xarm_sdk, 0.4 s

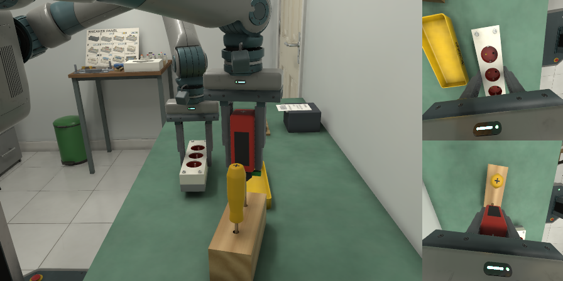R 716 -239 166, 0 -1 -100, -98 22 0, 42. L 597 9 49, 0 0 -100, -100 0 0, 58. Base. Camera 697 -825 443, -6 93 -37, 100 5 -4
right.set_servo_cartesian([715.7, -239.4, 165.9, -179.7, -0.3, -102.7])
right.set_gripper_position(278)
left.set_servo_cartesian([597.3, 9.4, 49.5, -179.9, -0.1, -89.9])
left.set_gripper_position(383)
base.move(0.0, 0.0, 0.0)

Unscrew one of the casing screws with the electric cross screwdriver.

right.set_servo_cartesian([716.1, -239.9, 221.4, -179.8, -0.2, -102.7])
right.set_gripper_position(210)
left.set_servo_cartesian([597.3, 9.6, 50.5, -179.8, -0.1, -89.8])
left.set_gripper_position(314)
base.move(0.1, -0.1, 0.0)
